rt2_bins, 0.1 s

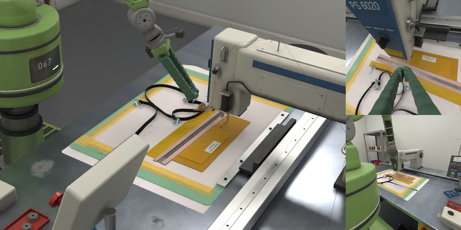R 649 211 935, 43 31 -84, 45 -89 -10, 0. Camera 1454 -1282 1898, -43 73 -53, 85 52 4

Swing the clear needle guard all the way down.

0 131 129 122 128 128 128 255
